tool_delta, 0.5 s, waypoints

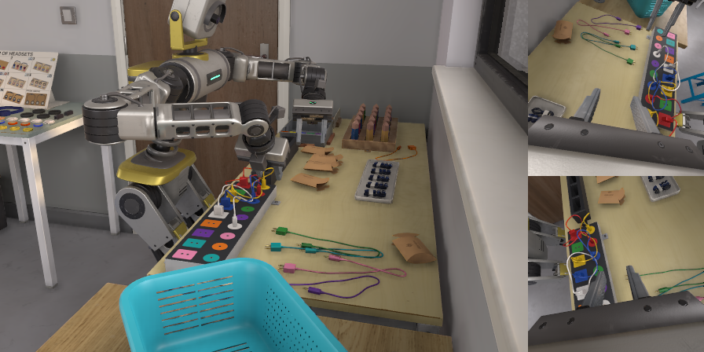R 13 410 1150, 17 78 60, 95 5 -32, 37. L 129 393 1369, -10 72 -69, -99 -1 13, 55. Base. Camera 1320, 0 34 94, 100 0 0

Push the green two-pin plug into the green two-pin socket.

R479527527471453566500 L461428498490506511505 B500500500
